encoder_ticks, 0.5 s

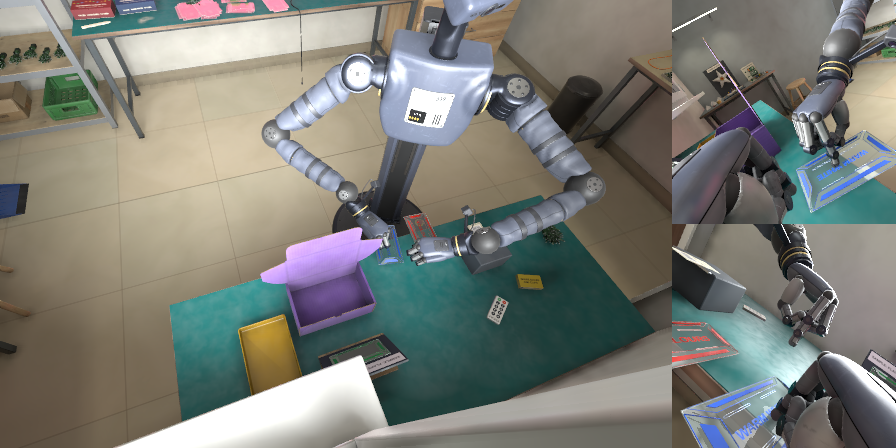R joints 28 50 -71 118 10 -20 42, 416 -38 791, 22 41 -89, 60 66 45, 0, tips 21 43 80, 18 45 123, 6 44 74, -10 41 66, -22 39 60. L joints 68 47 -94 102 119 -28 -47, 461 42 850, -8 -37 -93, -27 90 -33, 0, tips 21 -44 80, 17 -46 124, 6 -44 74, -10 -40 66, -22 -39 60. Torso joints 674. Base. Camera 1010 -158 1784, -54 -5 -84, -18 98 6
2369,2618,1243,3395,2167,1816,2527,0,21,43,80,18,45,123,6,44,74,-10,41,66,-22,39,60,2825,2585,979,3214,3405,1730,1508,0,21,-44,80,17,-46,124,6,-44,74,-10,-40,66,-22,-39,60,674,0,0,2048

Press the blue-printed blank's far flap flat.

2364,2610,1242,3378,2162,1826,2524,0,21,44,80,18,46,124,6,43,75,-10,41,66,-23,39,59,2774,2487,973,3115,3399,1765,1475,0,22,-44,81,17,-47,125,6,-44,74,-10,-41,67,-23,-39,59,674,0,0,2048
